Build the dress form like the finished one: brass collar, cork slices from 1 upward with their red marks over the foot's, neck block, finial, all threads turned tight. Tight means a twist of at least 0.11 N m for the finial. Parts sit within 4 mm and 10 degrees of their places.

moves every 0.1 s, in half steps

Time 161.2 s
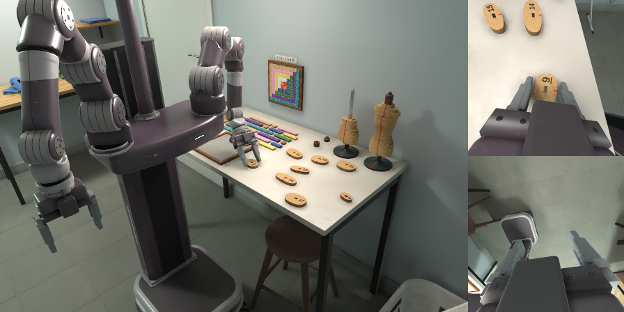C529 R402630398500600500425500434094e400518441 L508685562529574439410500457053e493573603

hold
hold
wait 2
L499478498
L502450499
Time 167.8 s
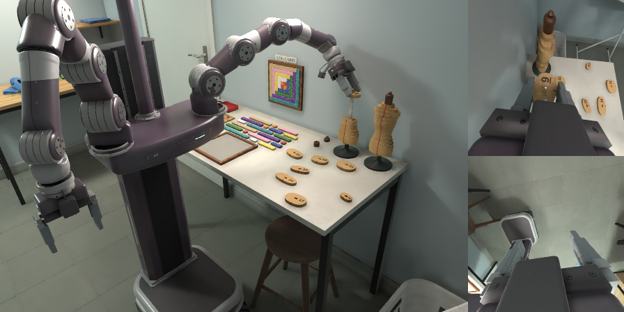C529 R402630398500600500425500434094e400518441 L613623579539574445419500442045e534554578

L497596500
L497592500
L497578500
L497556500
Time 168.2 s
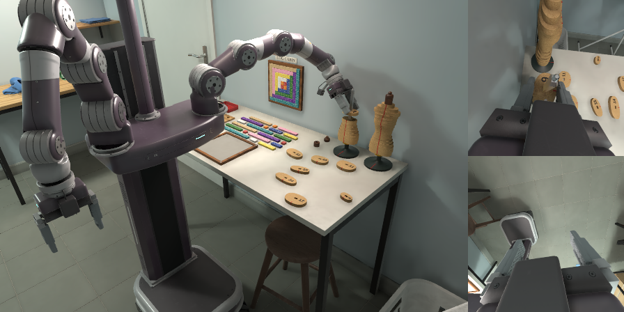C529 R402630398500600500425500434094e400518441 L613641578538574445418499442045e537565579

L497536500
L497520500
L497510500
hold
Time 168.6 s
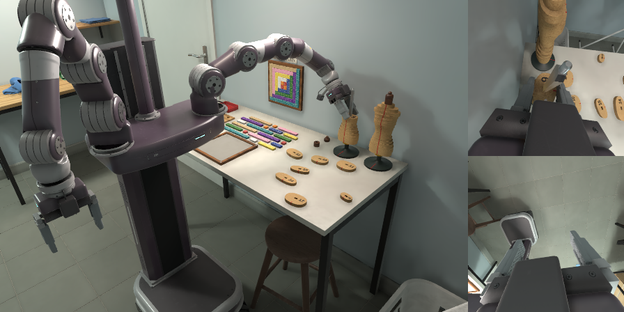C529 R402630398500600500425500434094e400518441 L613645578539574445419500442045e538569580

hold
L497498500500500500510
L497498500500500500509
hold
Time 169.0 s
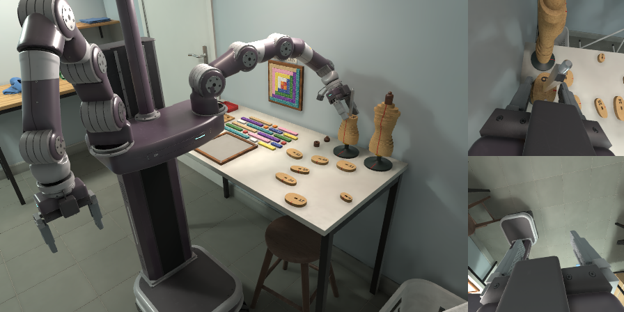C529 R402630398500600500425500434094e400518441 L613646578539574445419500442054e538569580

hold
L497494502
L488478514
L476460527499500498506
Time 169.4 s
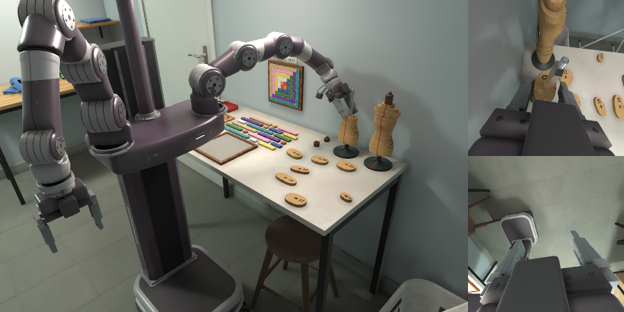C529 R402630398500600500425500434094e400518441 L611643580539574445419500442054e537568580

L451446534496498498500
L427444530492496496500
L414472507489492496500
L410508480486486496500
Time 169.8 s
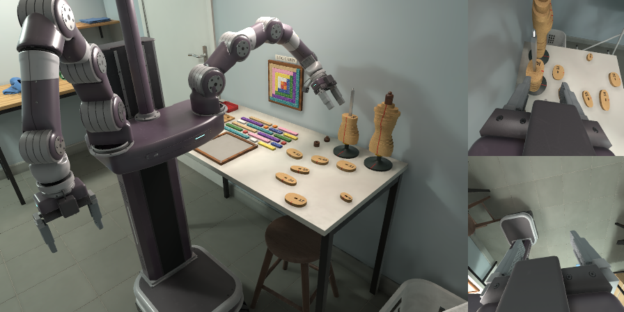C529 R402630398500600500425500434094e400518441 L596636584544569443422499438060e528554584

L419544459486482498500
L432570449490480500500
L451596445500480503500
L467608442507482505500
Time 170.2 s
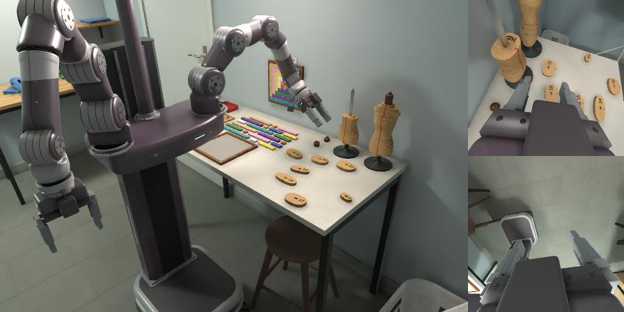C529 R402630398500600500425500434094e400518441 L585649574552566446431496428060e524552582

L476608447511488507500
L481596457512492506500
L486570470509496505500
L491546479508498504500
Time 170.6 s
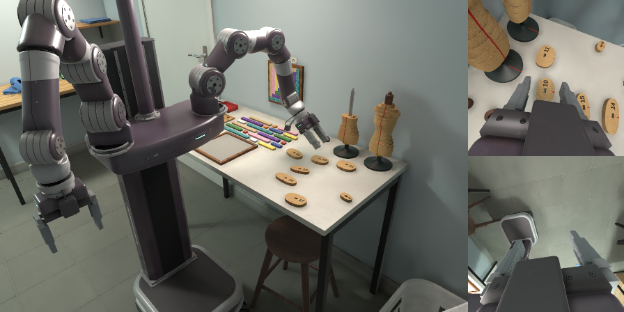C529 R402630398500600500425500434094e400518441 L581669565552572454436498424060e529562578

L494528487507498502500
L497516492
L496508495501500502500
L498504497501500502500
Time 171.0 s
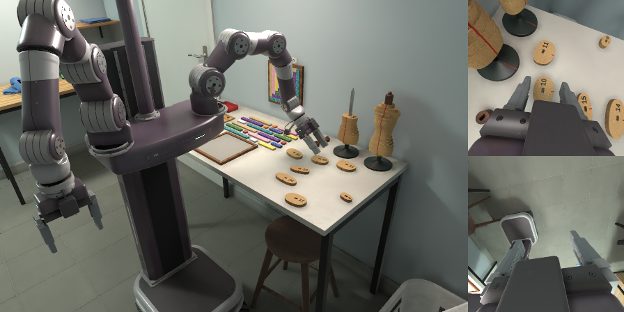C529 R402630398500600500425500434094e400518441 L580674563551574457436500423060e530565576

hold
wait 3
L498498501
L501498502
hold
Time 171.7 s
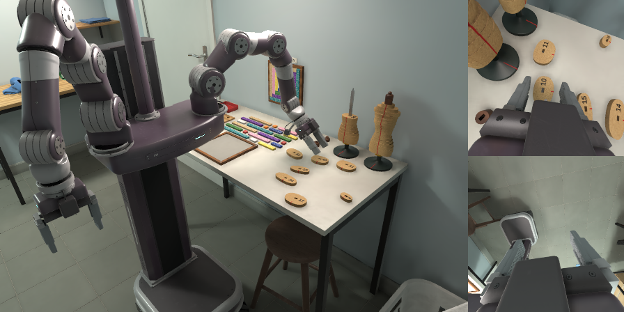C529 R402630398500600500425500434094e400518441 L580674563551574457436500423060e531565576

hold
hold
L499516498500502500500
L500532497
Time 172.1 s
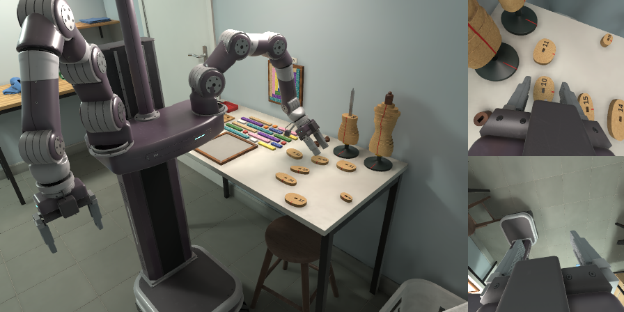C529 R402630398500600500425500434094e400518441 L581677562551574457435500424060e531567576

L500540497500502500500
L500538500
L498530501
L498520501
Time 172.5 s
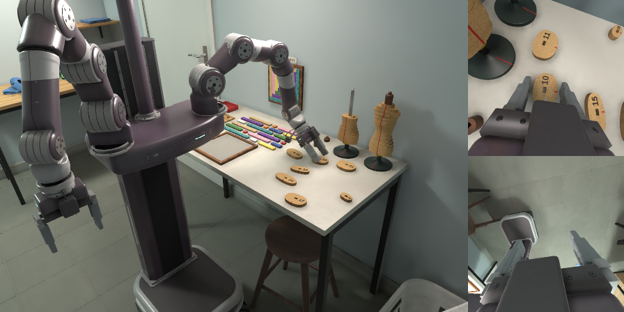C529 R402630398500600500425500434094e400518441 L581684562551574456435500424060e533574577

L497512500
L497506500
L500502500
hold
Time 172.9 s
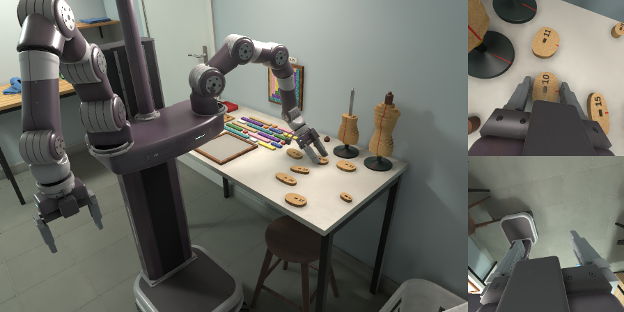C529 R402630398500600500425500434094e400518441 L581686562551574456435500424060e533576577

hold
L497498500500500500481
hold
hold
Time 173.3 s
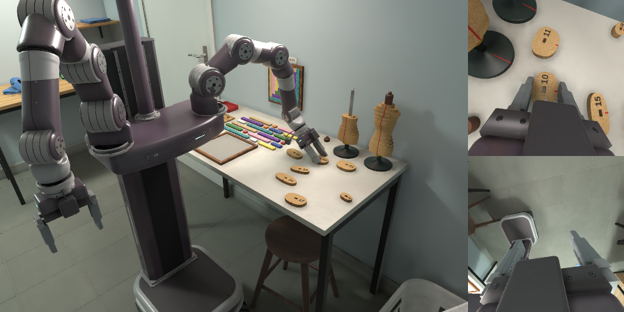C529 R402630398500600500425500434094e400518441 L581686562551574456435500424051e533576577

hold
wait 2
L500474500
L500446500
L502412499499502498500
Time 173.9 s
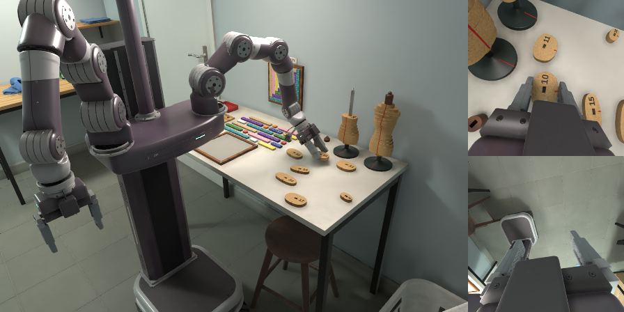C529 R402630398500600500425500434094e400518441 L581678562551575457435500424051e532571577

L507388499496504495500
L516374500491506492500
L525368503488510489500
L531366504488512489500
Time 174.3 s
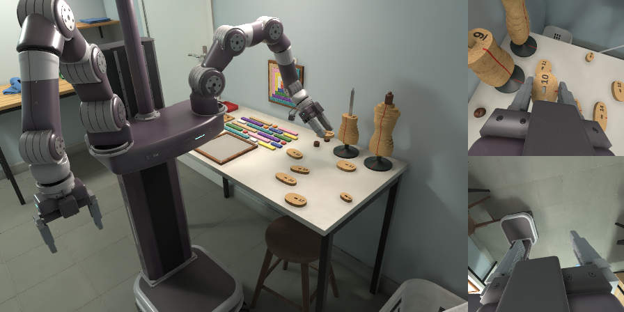C529 R402630398500600500425500434094e400518441 L585655563553570452433500426051e527553575

L532368505488514489500
L533370507490518490500
L536370510494520492500
L540372515498520494500
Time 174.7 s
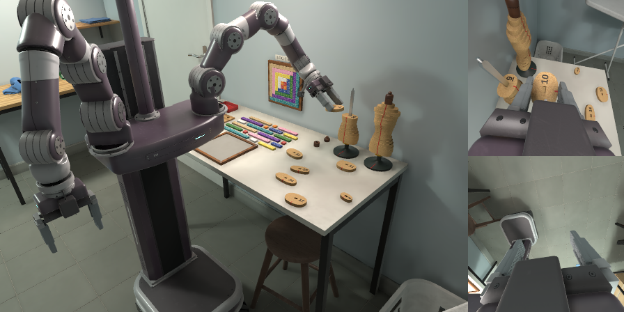C529 R402630398500600500425500434094e400518441 L593625565551563441423501436051e523540574

L543380519500518497500
L551398529507514502500
L557422536511510507500
L561450541513504510500
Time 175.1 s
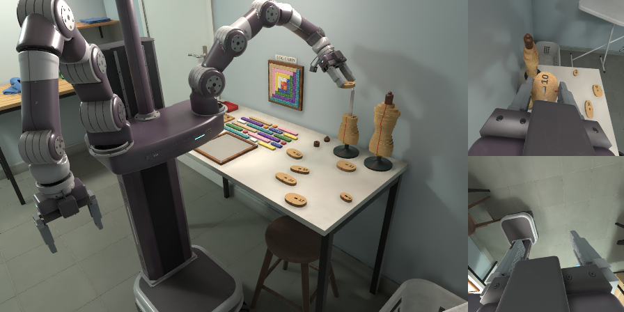C529 R402630398500600500425500434094e400518441 L603607571543567440418502443051e524538574

L556472542512498511500
L540486532509496508500
L522494518505496503500
L509496508503498500500
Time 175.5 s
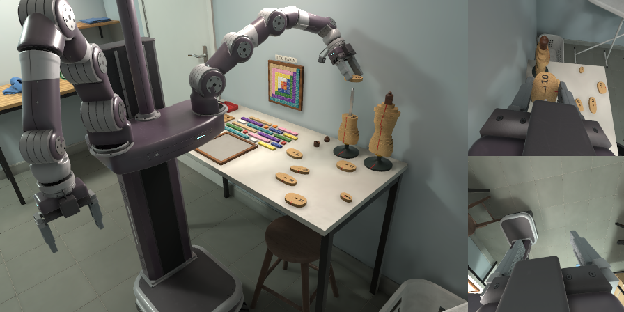C529 R402630398500600500425500434094e400518441 L612604578539574445419500442051e530546576

L504496505501498502500
L502496503
hold
hold
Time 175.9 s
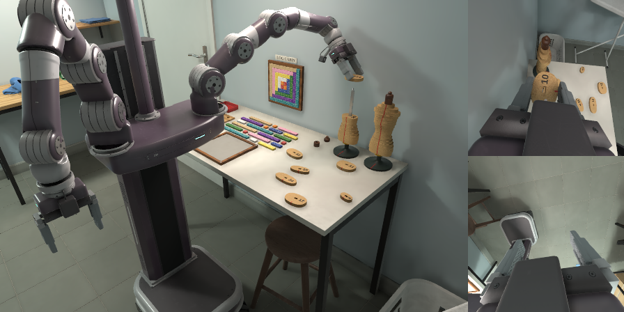C529 R402630398500600500425500434094e400518441 L613604578539574445419500441051e531547576

hold
L497498500
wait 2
L498504501
L498510501
L497512500
